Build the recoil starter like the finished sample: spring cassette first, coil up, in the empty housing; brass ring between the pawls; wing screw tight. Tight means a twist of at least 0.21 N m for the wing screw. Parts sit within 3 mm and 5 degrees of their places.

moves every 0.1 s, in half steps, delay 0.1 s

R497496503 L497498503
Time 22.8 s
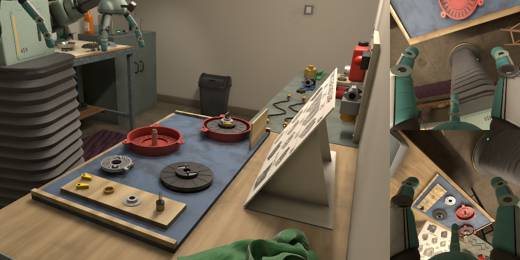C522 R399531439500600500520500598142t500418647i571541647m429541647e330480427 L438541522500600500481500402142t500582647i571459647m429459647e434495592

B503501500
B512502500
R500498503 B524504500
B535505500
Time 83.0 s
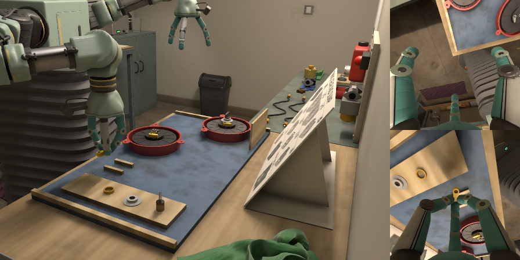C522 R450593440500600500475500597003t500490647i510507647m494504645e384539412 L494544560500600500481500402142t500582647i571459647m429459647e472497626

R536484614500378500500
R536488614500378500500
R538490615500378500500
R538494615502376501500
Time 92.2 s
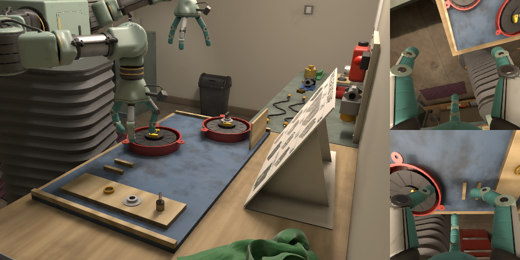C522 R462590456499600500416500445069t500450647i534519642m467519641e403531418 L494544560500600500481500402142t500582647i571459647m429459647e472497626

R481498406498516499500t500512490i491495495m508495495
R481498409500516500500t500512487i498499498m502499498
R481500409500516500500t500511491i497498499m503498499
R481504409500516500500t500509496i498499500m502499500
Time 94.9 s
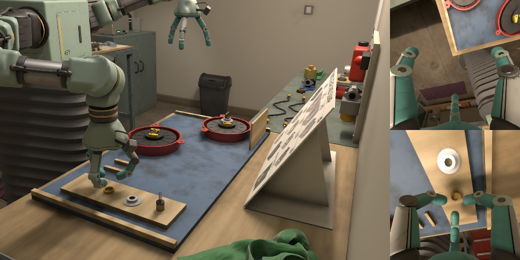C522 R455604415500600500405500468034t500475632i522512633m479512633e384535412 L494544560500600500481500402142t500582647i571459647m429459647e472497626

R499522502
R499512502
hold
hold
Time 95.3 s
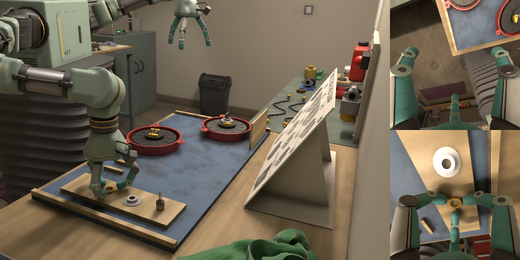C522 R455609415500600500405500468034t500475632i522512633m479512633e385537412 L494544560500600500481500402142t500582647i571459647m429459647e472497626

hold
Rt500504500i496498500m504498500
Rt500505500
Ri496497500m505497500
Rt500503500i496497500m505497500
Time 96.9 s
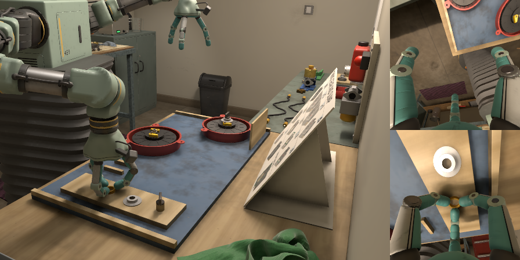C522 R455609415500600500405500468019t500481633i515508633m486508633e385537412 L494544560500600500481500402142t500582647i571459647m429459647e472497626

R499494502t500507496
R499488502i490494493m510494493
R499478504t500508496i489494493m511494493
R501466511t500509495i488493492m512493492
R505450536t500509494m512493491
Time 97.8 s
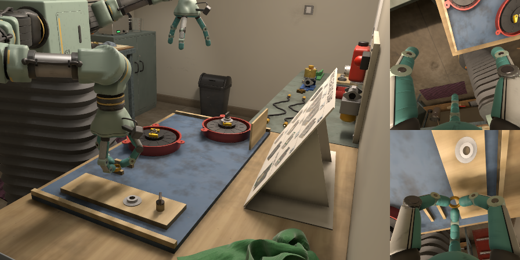C522 R458597430500600500404500470019t500481633i515508633m486508633e390534413 L494544560500600500481500402142t500582647i571459647m429459647e472497626

R537472662500510500500m512493491e597496532
R538480663500512500500i488493492e606500540
R537488662500512500500i489493492m512493492
R537494662500512500500
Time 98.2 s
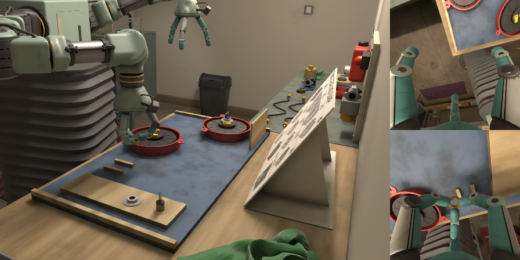C522 R464593455500600499403500476019t500481633i515508633m486508633e402533417 L494544560500600500481500402142t500582647i571459647m429459647e472497626

R535500658502510501500m511493492
R532508640500510500500
R525514612500510500500
R515516574
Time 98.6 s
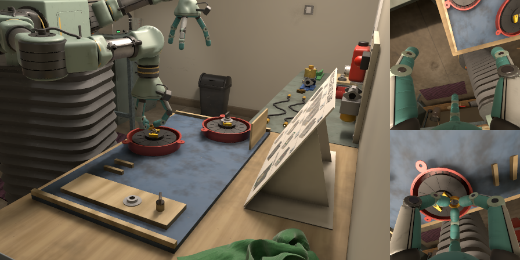C522 R471594481500600499402499482019t500481633i515508633m486508633e421535428 L494544560500600500481500402142t500582647i571459647m429459647e472497626

R506516542501504498500
R501512517
hold
hold
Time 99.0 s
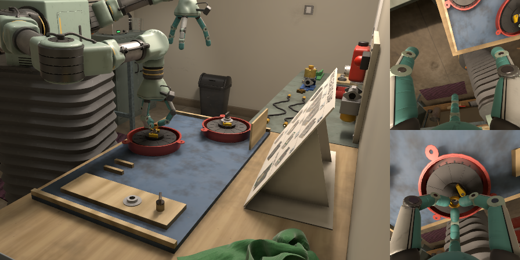C522 R472597488500600499401500485019t500481633i515508633m486508633e428538434 L494544560500600500481500402142t500582647i571459647m429459647e472497626

hold
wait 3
R496498499
hold
hold
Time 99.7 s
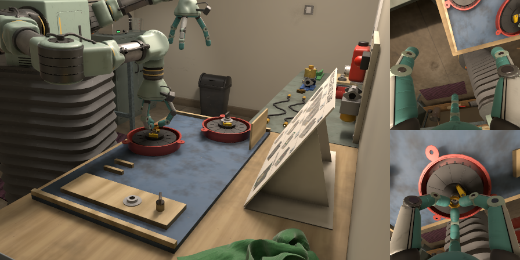C522 R472597488500600499401500485019t500481633i515508633m486508633e428539433 L494544560500600500481500402142t500582647i571459647m429459647e472497626

hold
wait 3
R497502503
R497506503
R497510503
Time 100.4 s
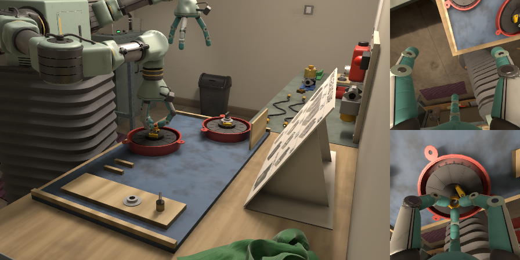C522 R472598488500600500401500485019t500481633i515508633m486508633e428539433 L494544560500600500481500402142t500582647i571459647m429459647e472497626

R499510502
R499508502
R499506502
R499506502
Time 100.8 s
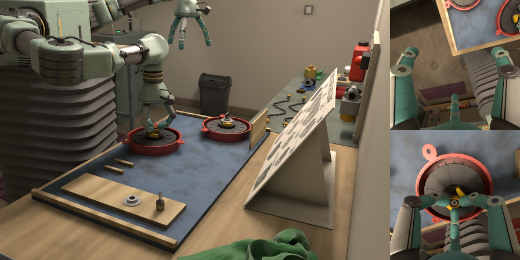C522 R472600488500600500401500485019t500481633i515508633m486508633e428540434 L494544560500600500481500402142t500582647i571459647m429459647e472497626

R499504502
hold
R499500502
hold
hold
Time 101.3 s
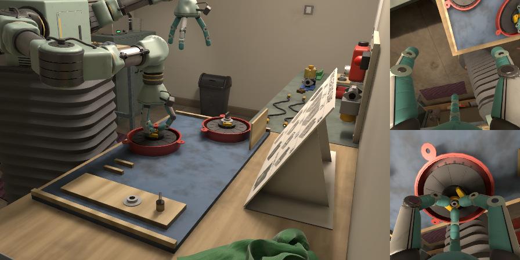C522 R472601488500600499401500485019t500481633i515508633m486508633e428541434 L494544560500600500481500402142t500582647i571459647m429459647e472497626

Rt500504497i495496496m506496496
Rt500499500i499500500m501500500
Rt500498500i501501500m499501500
Rt500497500i503502500m497502500
Rt500495500i505503500m494503500
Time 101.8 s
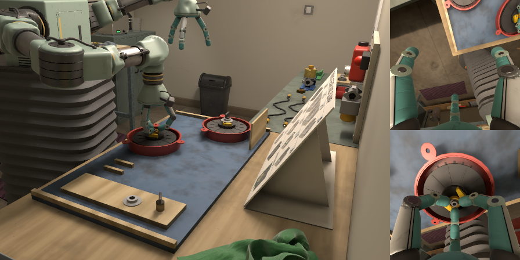C522 R472601488500600499401500485020t500480633i515509633m486508633e428541434 L494544560500600500481500402142t500582647i571459647m429459647e472497626

Rt500497500
Rt500499500
hold
R497494500
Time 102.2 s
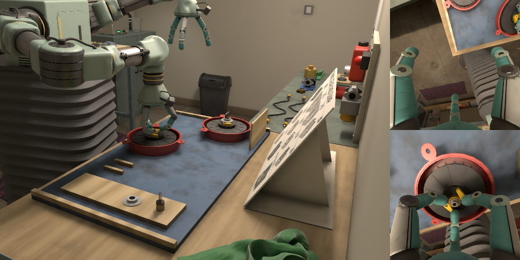C522 R472601488500600499401500485030t500477633i520511633m480511633e428541434 L494544560500600500481500402142t500582647i571459647m429459647e472497626

R497486500m500501499
R497480500
R499476502
R499478502
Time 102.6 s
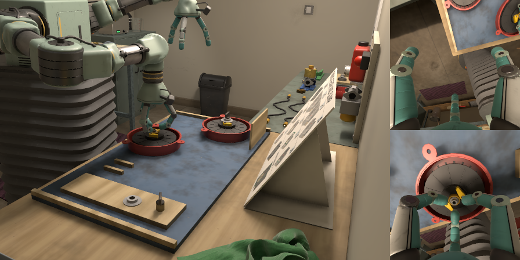C522 R472599488500600500401500485030t500477633i520511633m480512632e428539433 L494544560500600500481500402142t500582647i571459647m429459647e472497626

R499482502
hold
hold
R497496503
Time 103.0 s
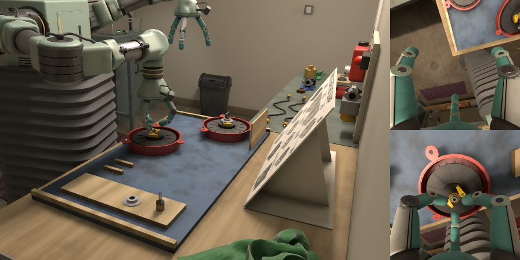C522 R472597488500600499401500485030t500477633i520511633m480512632e428538433 L494544560500600500481500402142t500582647i571459647m429459647e472497626

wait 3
R497492482t500498500i502501499m498501500
R496488459502498501500
R494484418502496501500
R494486386500492500500m499500500
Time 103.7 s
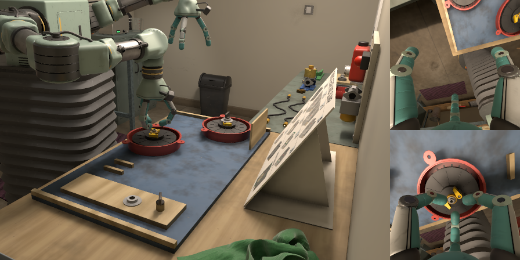C522 R472596484500600500401500484033t500475633i521512632m479513632e426537432 L494544560500600500481500402142t500582647i571459647m429459647e472497626

R493490359500492500500
R494496346500490500500
R495498342500492500500
R493500340498490499500
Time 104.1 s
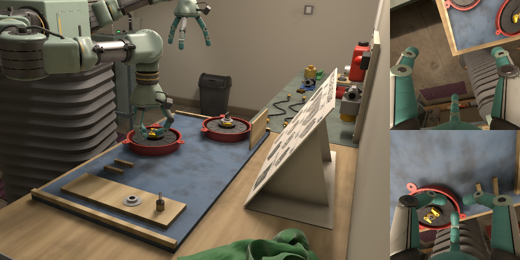C522 R471595457499600501402500478034t500475633i522512632m478513632e410534421 L494544560500600500481500402142t500582647i571459647m429459647e472497626

R492504342498490499500
R494508343498490499500
R494512343500492500500
R492516347500492500500
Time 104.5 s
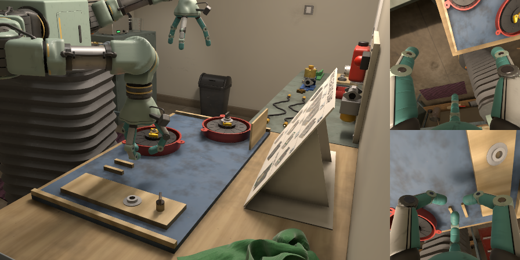C522 R470596429500600501404500473034t500475633i522512632m478513632e401533417 L494544560500600500481500402142t500582647i571459647m429459647e472497626

R492522366498492499500
R494526394498492499500
R497526431497494500500
R497524460497496500500
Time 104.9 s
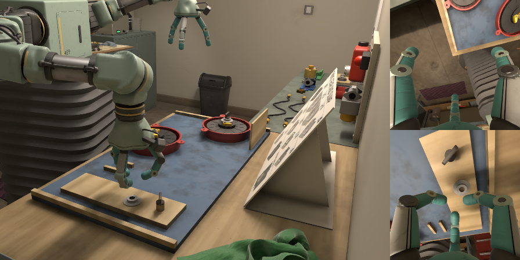C522 R470601408500600501405500469034t500475633i522512632m478513632e400534416 L494544560500600500481500402142t500582647i571459647m429459647e472497626

R498514485
hold
hold
hold
hold
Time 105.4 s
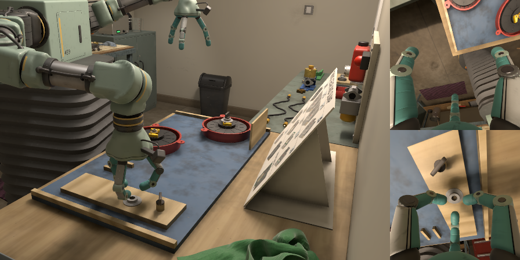C522 R470603406500600500405500468034t500475633i522512632m478513632e400535416 L494544560500600500481500402142t500582647i571459647m429459647e472497626

hold
R499496504
R500496506
hold
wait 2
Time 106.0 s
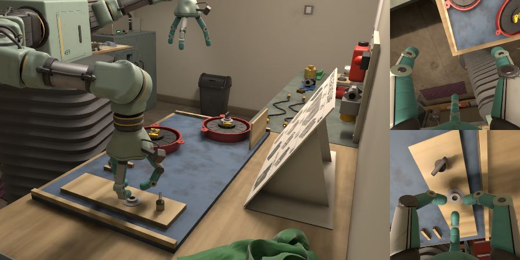C522 R470603406500600500405500468034t500475633i522512632m478513632e400535417 L494544560500600500481500402142t500582647i571459647m429459647e472497626

R497508503
R498518506
R498524506
R499522504
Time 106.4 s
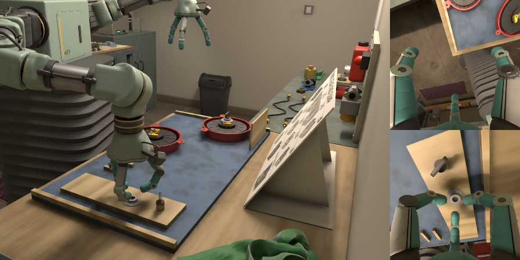C522 R470606406500600500405500468034t500475633i522512632m478513632e400536417 L494544560500600500481500402142t500582647i571459647m429459647e472497626

R499514502
R499510502
hold
R497500503
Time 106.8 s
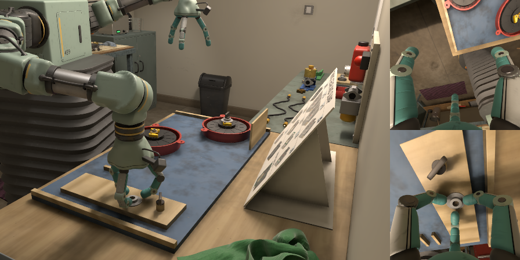C522 R470609406500600500405500468034t500475633i522512632m478513632e401537417 L494544560500600500481500402142t500582647i571459647m429459647e472497626

hold
Rt500505500i497498500m503498500
Ri491495500m509495500
Rt500505500i494497500m504498500
Rt500504500i496498500m504497500
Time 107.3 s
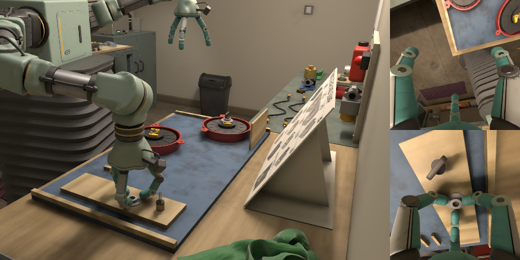C522 R470609406500600500405500468024t500479633i517510633m483510633e401537417 L494544560500600500481500402142t500582647i571459647m429459647e472497626

Ri497498500m503498500
Rt500503500
Rt500502498i495497497m505497497
hold
hold
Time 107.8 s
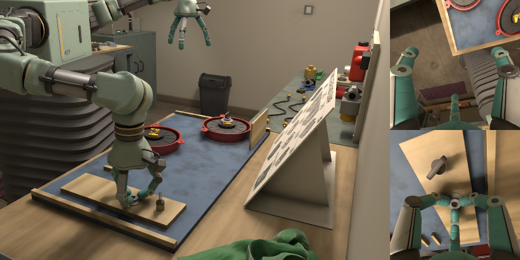C522 R470609406500600500405500468018t500482633i514508633m485508633e401537417 L494544560500600500481500402142t500582647i571459647m429459647e472497626

Rm504498497
Rt500503498i495498497
Rm505498497
Rt500504498i494497496m506497496
Ri493497496m507497496
Rt500505497i492497495m507496495
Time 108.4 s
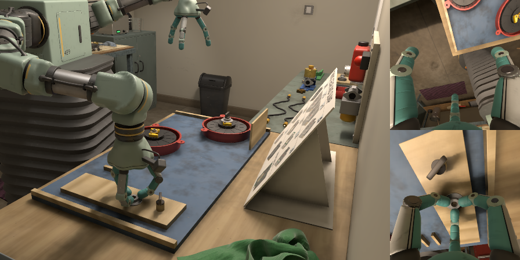C522 R470609406500600500405500468018t500482632i514507632m485508632e401537417 L494544560500600500481500402142t500582647i571459647m429459647e472497626

R497494503m508496495
R497488503t500506497i491496494m509495494
R499478504t500506496i490495493
R498468509t500507496i489495493m510494493
R499454528
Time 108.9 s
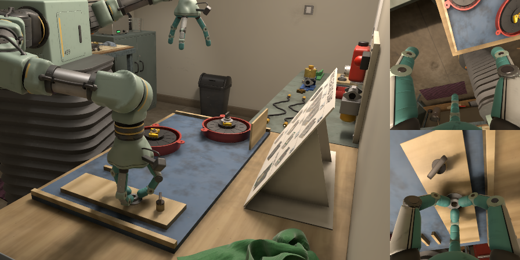C522 R470608406500600500405500468018t500482632i514507632m486508632e400537417 L494544560500600500481500402142t500582647i571459647m429459647e472497626

R500444555t500508495i488494491m511493492
R502442595
R501446626
R503458649
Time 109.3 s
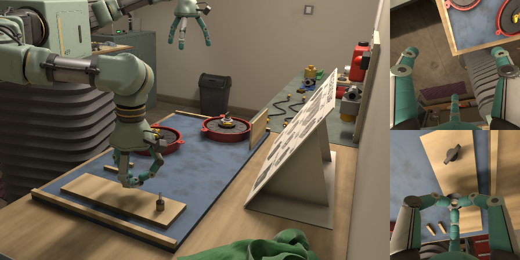C522 R470600414500600500405500468018t500482632i515507632m486508632e399533416 L494544560500600500481500402142t500582647i571459647m429459647e472497626

R504466657m511494492
R502476659i487494491m511493492
R502480659
R502486659t500509494i486493489m513492490
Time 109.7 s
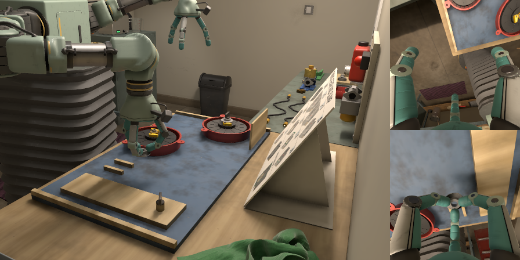C522 R471593443500600499405500468018t500482632i515507632m486508632e406532419 L494544560500600500481500402142t500582647i571459647m429459647e472497626

R502492659t500507496i488495492m510494493
R502498659
R502504653
R502508632
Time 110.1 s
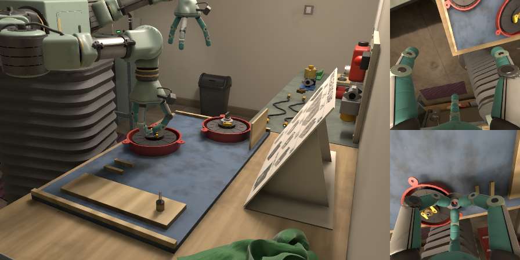C522 R472593470500600499405500468018t500482632i515507632m486508632e419534427 L494544560500600500481500402142t500582647i571459647m429459647e472497626

R501512602
R499514565
R500516537
R498510517
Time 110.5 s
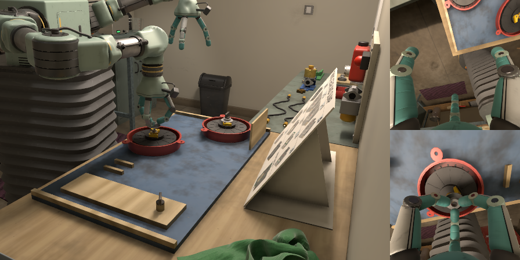C522 R472595486500600499405500468018t500482632i515507632m486508632e427536432 L494544560500600500481500402142t500582647i571459647m429459647e472497626

hold
hold
hold
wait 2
R498498499
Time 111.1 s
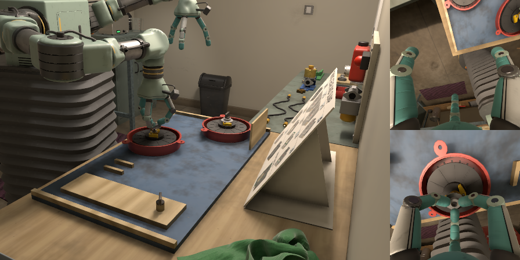C522 R472596488500600500405500468018t500482632i515507632m486508632e428537434 L494544560500600500481500402142t500582647i571459647m429459647e472497626

R497498497
hold
R497498500
hold
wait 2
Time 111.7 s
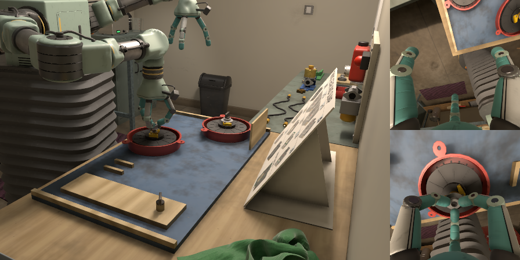C522 R472597488500600500405500468018t500482632i515507632m486508632e428537433 L494544560500600500481500402142t500582647i571459647m429459647e472497626

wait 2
R499502502
R499508502
R497510503
R497508503
R499504502
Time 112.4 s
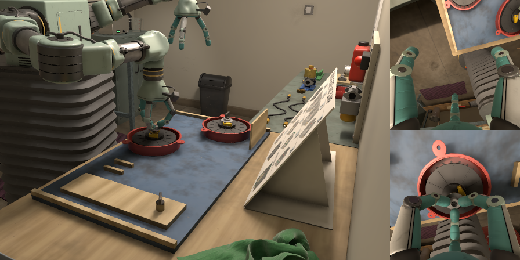C522 R472598488500600500405500468018t500482632i515507632m486508632e428538433 L494544560500600500481500402142t500582647i571459647m429459647e472497626

R497504500m509493493
R497502500
R497502500
R499500502
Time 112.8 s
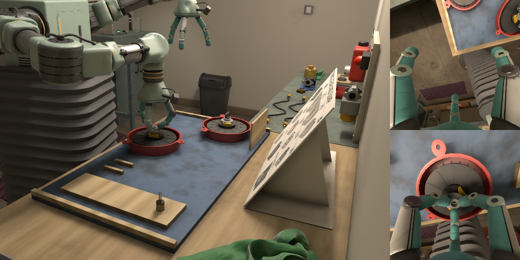C522 R472599488500600500405500468018t500482632i514507632m485508632e428539433 L494544560500600500481500402142t500582647i571459647m429459647e472497626

hold
hold
hold
Rt500504498i494497496m505496497
Rt500500499i499500500m501500500
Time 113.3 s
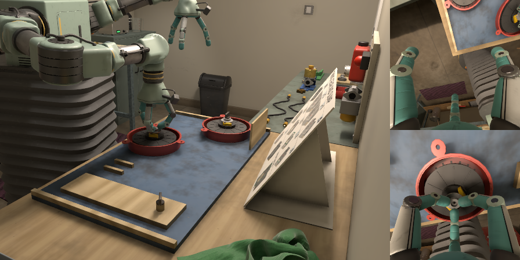C522 R472600488500600500405500468018t500482633i514507632m485507632e428539433 L494544560500600500481500402142t500582647i571459647m429459647e472497626

Rt500498500i501501500m499501500
Rt500497500i503502500m497502500
Rt500496500i505503500m495503500
Rt500497500i505503500
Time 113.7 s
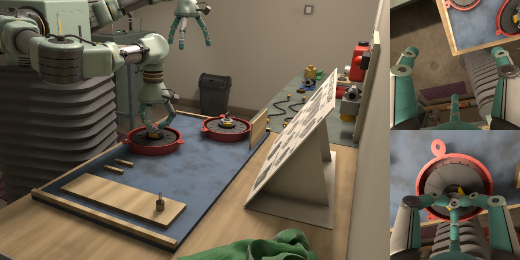C522 R472600488500600500405500468024t500479632i517509632m483509632e428539433 L494544560500600500481500402142t500582647i571459647m429459647e472497626

Rm497502500
hold
R497494500
R497488500
R497482500
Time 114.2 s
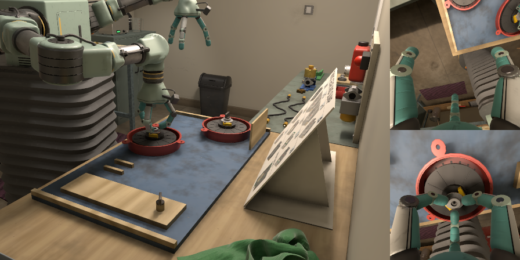C522 R472600488500600500405500468030t500477632i520511632m480511632e428539433 L494544560500600500481500402142t500582647i571459647m429459647e472497626

R497478503
R497480503
R499484502
R499490502
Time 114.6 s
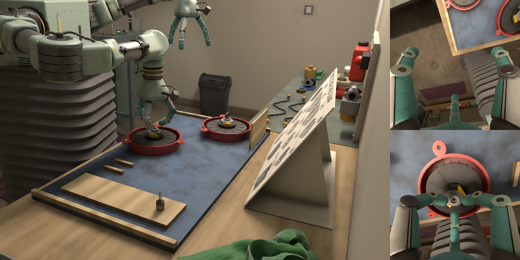C522 R472597488500600500405500468030t500477632i520511632m480511632e428537433 L494544560500600500481500402142t500582647i571459647m429459647e472497626

hold
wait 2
Rt500498503i502502503m498502503
Rt500485511i513508511m487508511
Rt500468515i531518516m469518516
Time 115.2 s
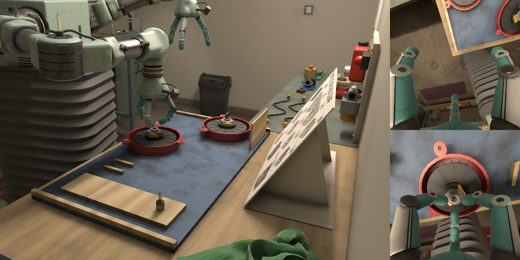C522 R472596488500600500405500468033t500475635i521512634m479512634e428537433 L494544560500600500481500402142t500582647i571459647m429459647e472497626

Rt500456511i543525511m457525511
Rt500457503i537522503m463522503
hold
hold
